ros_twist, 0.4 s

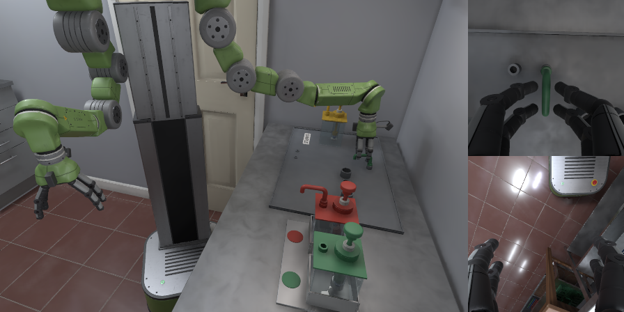R 373 -266 956, 0 0 -100, 0 100 0, 126, tips 18 -74 147, 18 74 147, -18 74 147, -18 -74 147. L 190 758 872, 6 10 -99, 87 -50 0, 22, tips 18 19 146, 18 -19 146, -18 -19 147, -18 19 147. Base. Camera 1026 46 1454, -84 18 -52, 21 98 -1

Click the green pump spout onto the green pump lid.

right_twist: {linear: {x: 0.000, y: 0.000, z: 0.000}, angular: {x: 0.00, y: 0.00, z: 0.00}}
right_gripper: {position: 0.126}
right_thumb: {thumb_x: 0.000, thumb_y: 0.000, thumb_z: 0.000}
right_index: {index_x: 0.000, index_y: 0.000, index_z: 0.000}
right_middle: {middle_x: 0.000, middle_y: 0.000, middle_z: 0.000}
right_ring: {ring_x: 0.000, ring_y: 0.000, ring_z: 0.000}
left_twist: {linear: {x: 0.000, y: 0.000, z: 0.000}, angular: {x: 0.00, y: 0.00, z: 0.00}}
left_gripper: {position: 0.010}
left_thumb: {thumb_x: 0.000, thumb_y: -0.015, thumb_z: 0.000}
left_index: {index_x: 0.000, index_y: 0.018, index_z: 0.000}
left_middle: {middle_x: 0.000, middle_y: 0.017, middle_z: 0.002}
left_ring: {ring_x: 0.000, ring_y: -0.016, ring_z: 0.000}
cmd_vel: {linear: {x: 0.000, y: 0.000}, angular: {z: 0.000}}
